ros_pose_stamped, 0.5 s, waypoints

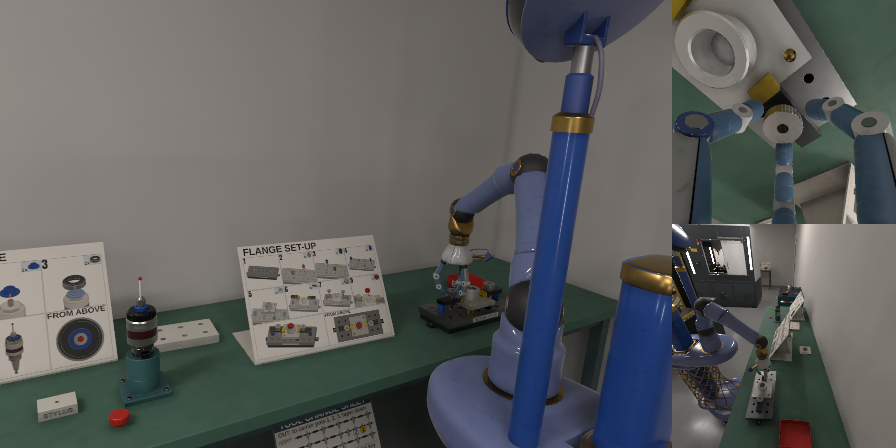R 509 -247 106, 0 0 -100, -35 94 0, 44, tips 0 -30 147, 26 15 147, -26 15 147. Base. Camera -517 850 641, 82 -53 -23, -53 -85 5
pose: {position: {x: 0.5089, y: -0.2475, z: 0.1055}, orientation: {x: -0.177, y: 0.984, z: 0.000, w: 0.002}}
gripper: {position: 0.0443}
thumb: {thumb_x: 0.0000, thumb_y: -0.0298, thumb_z: 0.1471}
index: {index_x: 0.0263, index_y: 0.0152, index_z: 0.1468}
middle: {middle_x: -0.0262, middle_y: 0.0151, middle_z: 0.1469}
base: {forward: 0.0000, left: 0.0000, turn_left: 0.000}

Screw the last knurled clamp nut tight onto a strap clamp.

pose: {position: {x: 0.5098, y: -0.2468, z: 0.1058}, orientation: {x: -0.164, y: 0.986, z: -0.002, w: 0.006}}
gripper: {position: 0.0175}
thumb: {thumb_x: 0.0000, thumb_y: -0.0227, thumb_z: 0.1470}
index: {index_x: 0.0177, index_y: 0.0100, index_z: 0.1469}
middle: {middle_x: -0.0204, middle_y: 0.0116, middle_z: 0.1471}
base: {forward: -0.0002, left: -0.0004, turn_left: 0.000}
